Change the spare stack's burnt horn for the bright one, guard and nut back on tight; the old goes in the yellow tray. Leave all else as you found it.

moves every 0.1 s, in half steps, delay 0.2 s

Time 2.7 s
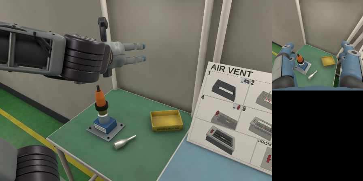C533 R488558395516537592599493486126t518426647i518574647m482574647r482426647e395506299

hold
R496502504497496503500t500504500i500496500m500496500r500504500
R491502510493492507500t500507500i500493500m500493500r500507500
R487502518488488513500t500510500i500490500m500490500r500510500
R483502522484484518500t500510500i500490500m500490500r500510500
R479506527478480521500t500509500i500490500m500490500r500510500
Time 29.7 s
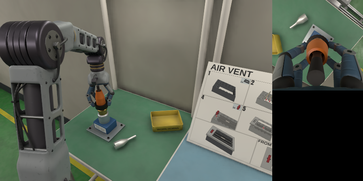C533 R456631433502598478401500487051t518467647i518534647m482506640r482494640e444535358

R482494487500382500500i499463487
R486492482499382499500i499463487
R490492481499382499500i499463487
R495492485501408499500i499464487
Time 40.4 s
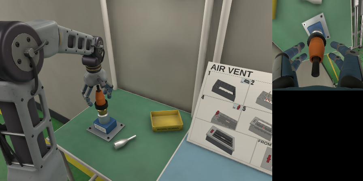C533 R454623432492599514415500447070t518457647i518543647m482541647r482459647e441529334

R506496497529550507500
R506496497529550504500
R504496498530552500500
R504496498528548499500
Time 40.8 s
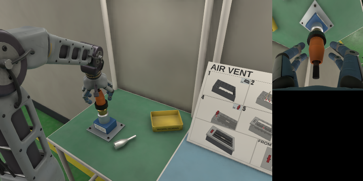C533 R455622432494593537401500483068t518458647i518542647m482541647r482459647e439528322

R501496499518530500500
R500498500
hold
hold
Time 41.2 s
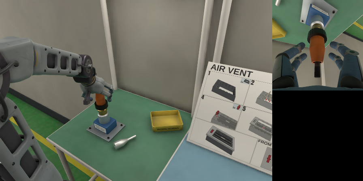C533 R456621432508584553401500515068t518458647i518542647m482541647r482459647e437528312

Rt500504500i500497500m500497500r500503500
Rt500507500i500493500m500493500r500507500
Rt500510500i500490500m500490500r500510500
Rt500511500i500489500m500488500r500512500
Rt500511500i500488500m500488500r500512500
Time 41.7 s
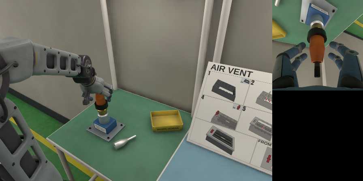C533 R456621432508584553401500516062t518461647i518540647m482539647r482461647e437528312

Rt500511500i500488500m500488500r500512500
Rt500511500i500488500m500488500r500512500
Rt500502499i500498499m500496499r500505499
Rt500507497i500490496m500494497r500506497
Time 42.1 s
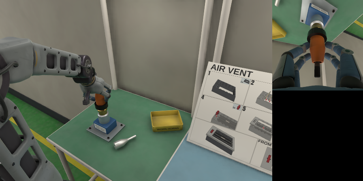C533 R456621432508584553401500516037t518474647i518527647m482525647r482475647e437528312

Rt500513495i500482493m500488494r500512494
Rt500517494i500476491m500483493r500516493
Ri500478492m500487495
Rt500518494i500477492m500492497r500508497
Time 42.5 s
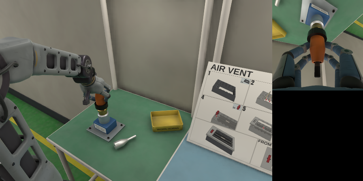C533 R456621432508584553401500516035t518474647i518525647m482516644r482484644e437528312

Rm500496499r500504499
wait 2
R500494500
R500488500
R500488500
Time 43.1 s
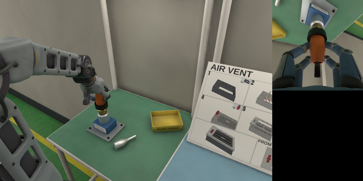C533 R456621432508584553401500516034t518475647i518525646m482506641r482493641e437528312

hold
R500494500
R499492499
R499490499
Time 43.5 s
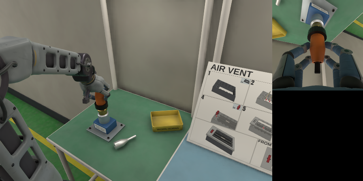C533 R456619432508584553401500516034t518475647i518525646m482506641r482493641e437528312

R500492500
R500488500
R500480500
R500460500
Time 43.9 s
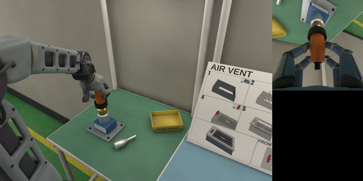C533 R456617432508584553401500516034t518475647i518525646m482506641r482493641e437529311

R500440500
R500416497
R500402500
R505398510500502500500
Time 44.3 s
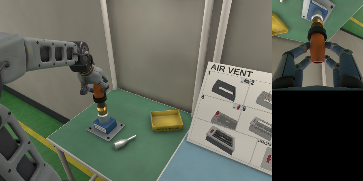C533 R456605432508584553401500516034t518475647i518525646m482506641r482493641e436529306

R511410523500506500500
R521450551500516500500
R533496580500526500500
R538528596500530500500
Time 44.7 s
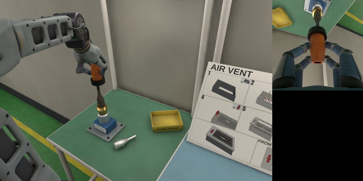C533 R458587435510584553402500519034t518475647i518525646m482506641r482493641e436529306

R537538593501530499500
R534552585501530499500
R529566575501532499500
R522580560501534499500
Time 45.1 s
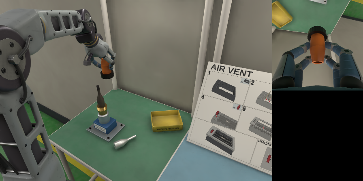C533 R466593454521585549408500539034t518475647i518525646m482506641r482493641e440528327

R516592544501534499500
R510600528503532500500
R505604515501532501500
R502604507501530501500
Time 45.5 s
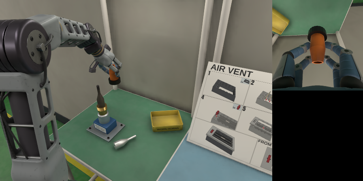C533 R471612466533584542421501561034t518475647i518525646m482506641r482493641e441531346

R500606503500528500500
R499602501500528500500
R497600503500526500500
R499586501500518500500
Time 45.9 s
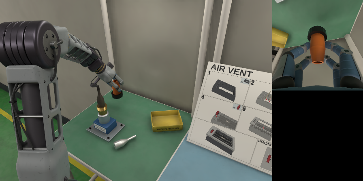C533 R471635467541584534435500576034t518475647i518525646m482506641r482493641e441535360

R500568500500510500500
R500546500
R500534500
R500526500
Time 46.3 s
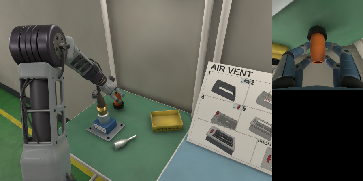C533 R472653467545584529445501584034t518475647i518525646m482506641r482493641e441541373

R500524500
R500514500
hold
hold
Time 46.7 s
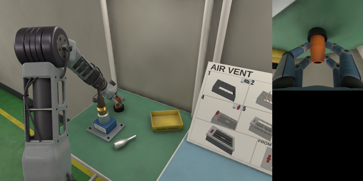C533 R471658467545584529445500584034t518475647i518525646m482506641r482493641e441543376

hold
R500500500501502499500t500509497i500488497m500498499r500502499
R500500500501504499500t500501500i500499500m500499500r500501500
R500500500500506500500t500499500i500501500m500501500r500499500
R500500500501506501500
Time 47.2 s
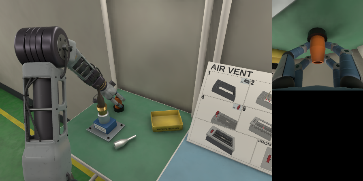C533 R472658467546584529446500584035t518475647i518526647m482506641r482493641e441543376

R499500501500506500500t500499500i500500499m500501500r500499500
R500500500500506500500i500501500m500502500r500498500
R500500500t500495500i500504500m500506501r500494501
R500496500499506501500t500491499i500508500m500517503r500483503
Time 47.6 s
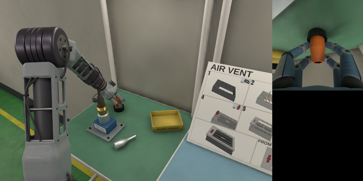C533 R471658467547584527450500587039t518473647i518528646m482508642r482492641e440543377

R500470500497512503500t500493500m500521504r500480504
R500440500499520504500t500497500i500504500m500518504r500483504
R498414496499538507500t500501500m500511502r500489502
R494406489496556510500t500502500i500498500
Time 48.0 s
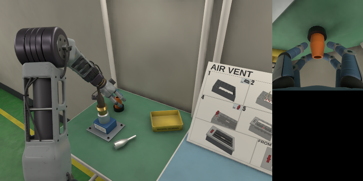C533 R471651467547585522458500591054t518465647i518534646m482527645r482473645e440542375

R486418479498566511500m500503500
R483434471498570511500
R483444466499572513500r500499500
R481448461502574513500
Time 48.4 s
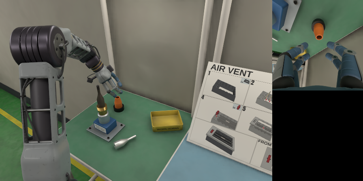C533 R469635463546589503495499600050t518467647i518533647m482532646r482468646e440541373

R479448457503574511500
R481448456505574512500
R481448456506572511500
R479450454508572510500
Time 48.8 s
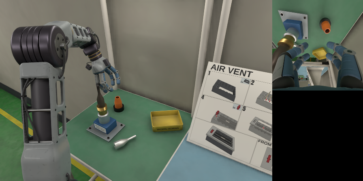C533 R465624454533593482548499588050t518467647i518533647m482532646r482468646e440541373

R479450454509572508500
R479448454512572508500
R479448454513572506500
R479448454512572505500
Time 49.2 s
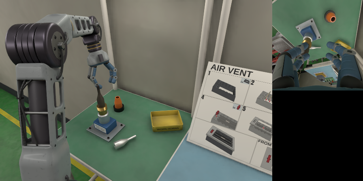C533 R460613445515596476586499551050t518467647i518533647m482532646r482468646e442538367

R479452454510572504500
R481456456513574501500
R482468460513574498500
R484486467513572498500
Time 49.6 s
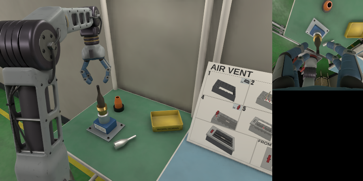C533 R455602435500598481600500500050t518467647i518533647m482532646r482468646e443533354

R489510477511572497500
R493530483511572494500
R497552492510572492500
R497566497511572491500
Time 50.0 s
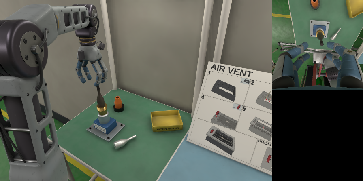C533 R452602429495600492582500443050t518467647i518533647m482532646r482468646e441529339

R499572499508574491500
R499570499507572493500
R500558500504560496500
R500544500501548499500
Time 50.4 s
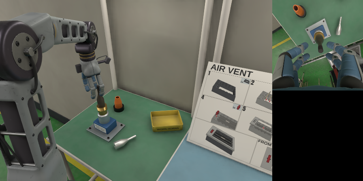C533 R451615428499600499546500411050t518467647i518533647m482532646r482468646e441529336

R500536500500538500500
R500528500500530500500
R500514500500516500500
R500504500
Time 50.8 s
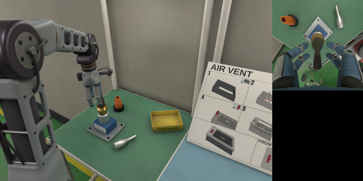C533 R451625428500600500512500401050t518467647i518533647m482532646r482468646e441529339

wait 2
R500500500500498500500t500502500i500498500m500499500r500501500
R500500500500496500500t500505500i500495500m500495500r500504500
R500500500500494500500t500508500i500492500m500492500r500508500
R501500499500494500500t500510500i500489500m500489500r500511500
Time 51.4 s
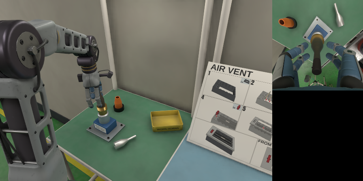C533 R451625428500600500510500401049t518467647i518533647m482532646r482468646e441529339

R501500499500494500500t500511500i500488500m500489500r500511500
R500500497500490500500t500512500i500488500m500489500r500511500
R500500497500480500500t500505498i500493498m500494498r500506498
R500502494500466500500t500517492i500476489m500480491r500520491
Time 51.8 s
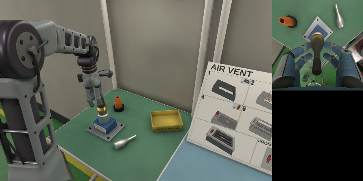C533 R452625428500600500514500401030t518477647i518523647m482522646r482478646e441529339

R502502491500444500500t500528485i500462477m500469481r500531481
R507500490500424500500t500531484i500459475m500469481r500531481
R511500488500402500500t499533483i500457474m500475485r500525485
R514498488499386499500i500457475m500476486r500524486
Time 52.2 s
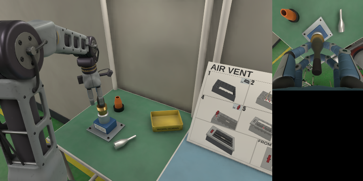C533 R452625427500600500539500408026t519479646i518521646m482506640r482494640e441529338

R517498491499378499500
R517498493500378500500
R518498498500378500500
R517498502499378499500
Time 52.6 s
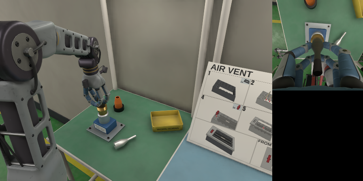C533 R455625425500600500596500473025t518479646i518520646m482505640r482495640e441529336

R516498506499378499500
R515498511500378500500
R512498514500378500500
R509498517500378500500
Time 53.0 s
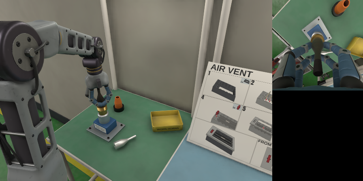C533 R458625425500600500587500549025t518480646i518521646m482505640r482495640e442529337

R505498518500378500500
R502498518500378500500
R497498519499378499500
R492498517499378499500
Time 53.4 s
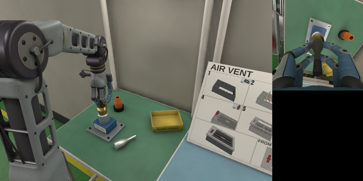C533 R460625428500600500516500599025t518480646i518521646m482505640r482495640e443530340

R489498515500378500500
R486498512499380501500
R483498509499380501500
R482498505500378500500
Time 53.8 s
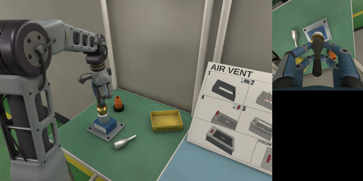C533 R459625432500600500425500566025t518480646i518521646m482505640r482495640e443530343

R480498501500378500500
R480498498499378499500
R481498494499378499500
R484498488500378500500
